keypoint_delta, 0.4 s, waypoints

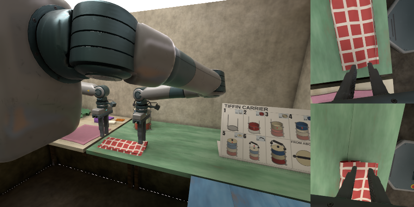R -68 370 722, 0 100 0, -31 0 -95, 30. L -304 371 801, 0 100 0, -31 0 -95, 30. Base. Camera 437, 0 22 98, 100 -2 0

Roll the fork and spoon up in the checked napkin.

R507531525500500500502500500 L503532521501499499500499500 B500500500
